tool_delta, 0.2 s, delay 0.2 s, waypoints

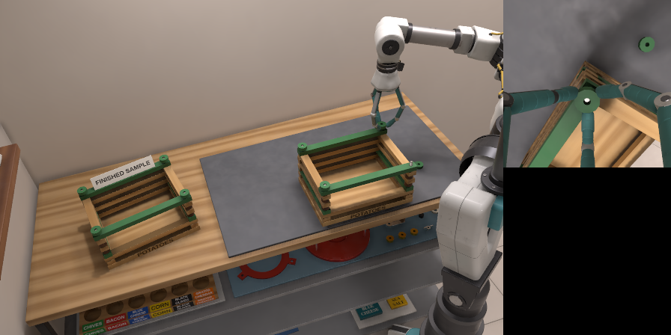R 317 966 1244, 0 100 0, 30 0 -95, 23, tips 0 -18 198, 16 9 199, -15 10 199. Base. Camera 1144, -7 66 74, 99 11 0

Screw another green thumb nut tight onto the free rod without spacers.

R500500499500500572485t500514496i477492491m519487492 B500501500
